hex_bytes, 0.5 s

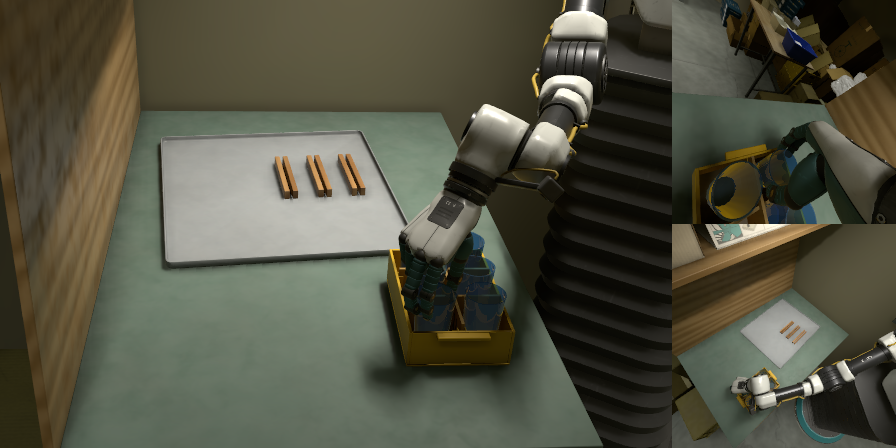R 160 669 985, -3 100 3, -65 0 -76, 47, tips 15 13 125, 24 75 125, 7 75 126, -10 43 56, -22 42 51. Base. Camera 756, 2 50 87, 100 -4 0

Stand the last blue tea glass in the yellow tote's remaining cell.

7FD80080780080080054D8007A48018018958028018A28028027E58488017EF839800800800
